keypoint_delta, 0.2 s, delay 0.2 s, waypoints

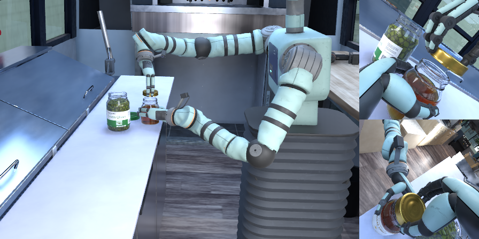R -104 397 1471, -1 100 0, 16 0 -99, 51, tips 13 7 104, 18 71 105, 3 69 105. L -104 469 1474, -33 15 93, 94 1 33, 58, tips 13 -5 104, 17 -75 105, 4 -76 105. Camera 1434, 1 33 95, 100 -2 0

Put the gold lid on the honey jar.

R499508496505500487499500513t503535492i499476496m501488498 L501500500484499496512500504t503465493i499526497m500514498
